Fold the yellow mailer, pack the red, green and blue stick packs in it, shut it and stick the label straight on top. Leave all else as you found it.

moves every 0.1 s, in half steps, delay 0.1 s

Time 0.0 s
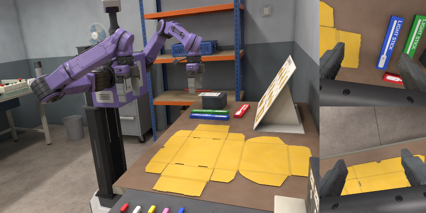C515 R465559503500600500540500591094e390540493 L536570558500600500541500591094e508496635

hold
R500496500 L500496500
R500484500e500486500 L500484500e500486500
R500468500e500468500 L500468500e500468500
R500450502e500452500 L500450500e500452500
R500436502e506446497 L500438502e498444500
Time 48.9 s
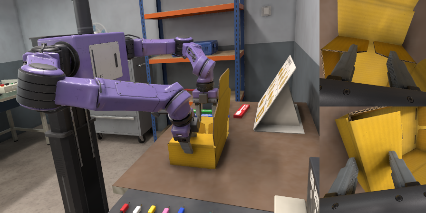C515 R518591455519587546533450580055e437520393 L540591505501600499593499462053e528519586

R503516504457500518500
R504518501455500518500e572468538
R504522501455500518500e573472544
R504524499457500518500e569480546
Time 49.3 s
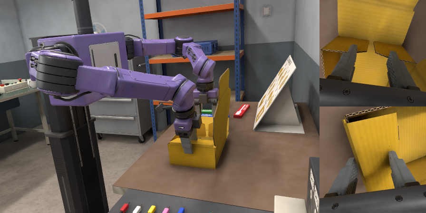C515 R518594455510597523537475589055e448514399 L540591505501600499593499462053e528519586

R504524499460500515500
R502526498470500512500
R499530492481500507500
R495536485
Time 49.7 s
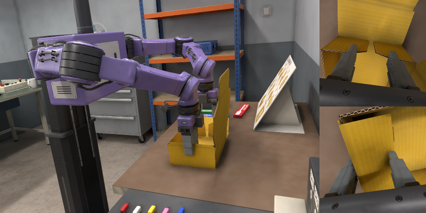C515 R518597455502600502538497592055e457512405 L540591505501600499593499462053e528518586

R494542479496500503500
R494538477498500498500
R494528477497500492500
R499516482493500483500
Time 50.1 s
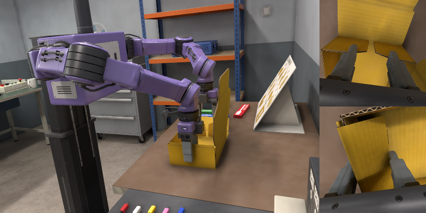C515 R517603452501600499538500592055e456514405 L540591505501600499593499462053e528518586

R502506487487500472500e476498480
R504502491483500464500
R505498493482500458500
R505498493482500458500
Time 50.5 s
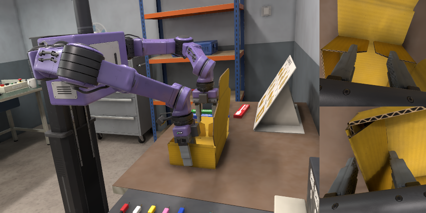C515 R517604450518598493538500592056e453513402 L540591505501600499593499462053e528519586

R505496495482500458500
R506496497483500462500
R506496497486500470500
R504496497490500479500
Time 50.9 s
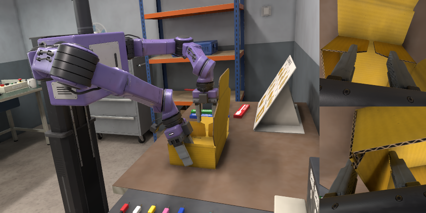C515 R517603450540590483539500592055e451514400 L540591505501600499593499462053e528519586

hold
hold
hold
hold
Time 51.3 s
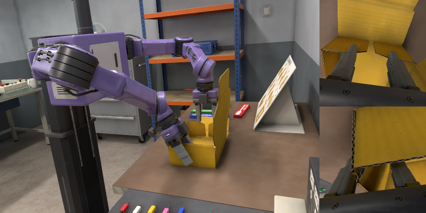C515 R518603450546587481539500592055e451514400 L540591505501600499593499462053e528519586

R502504500500500500460
R502506500500500500460
R502508498500500500460
R501506492498500500479
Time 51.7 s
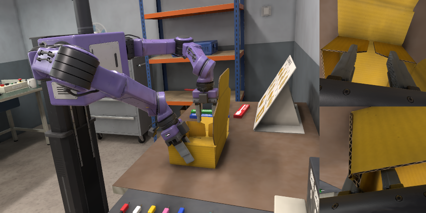C515 R518603451546587481539499592020e451515400 L540591505501600499592499462053e528519586

hold
hold
hold
hold
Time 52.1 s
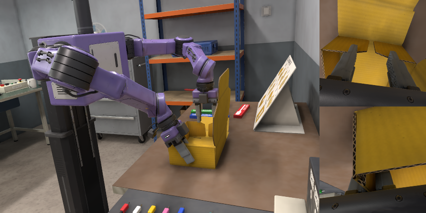C515 R517604450547586481538500592014e451515400 L540591505501600499592499462053e528519586

hold
R504500499
R504500499500500500506
R504506497e498512500
